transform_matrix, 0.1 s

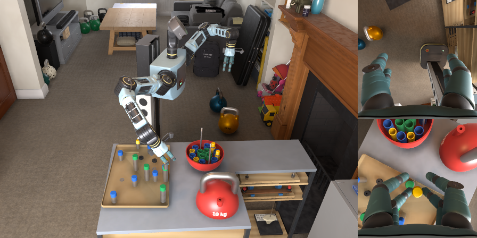R 239 -618 178, 34 36 -87, 72 -69 -1, 32, tips 19 -24 131, 19 24 131, -19 16 132, -19 -17 132. L 367 270 306, 0 0 -100, 0 -100 0, 112, tips 19 66 131, 19 -66 131, -19 -66 131, -19 66 131. Base. Camera 601 -1674 1158, -24 80 -56, 95 30 2
right matrix: 0.605 0.721 0.338 0.239 0.624 -0.693 0.361 -0.618 0.494 -0.007 -0.869 0.178; gripper: 0.032; thumb: 0.019 -0.024 0.131; index: 0.019 0.024 0.131; middle: -0.019 0.016 0.132; ring: -0.019 -0.017 0.132
left matrix: 1.000 0.000 -0.002 0.367 0.000 -1.000 0.001 0.270 -0.002 -0.001 -1.000 0.306; gripper: 0.112; thumb: 0.019 0.066 0.131; index: 0.019 -0.066 0.131; middle: -0.019 -0.066 0.131; ring: -0.019 0.066 0.131
base: 0.000 0.000 0.000

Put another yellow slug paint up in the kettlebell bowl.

right matrix: 0.687 0.611 0.393 0.277 0.527 -0.792 0.308 -0.561 0.500 -0.004 -0.866 0.178; thumb: 0.019 -0.023 0.131; middle: -0.019 0.005 0.127; ring: -0.019 -0.005 0.128
left matrix: 1.000 0.000 -0.001 0.367 0.000 -1.000 -0.001 0.271 -0.001 0.001 -1.000 0.306
base: 0.000 0.000 0.001
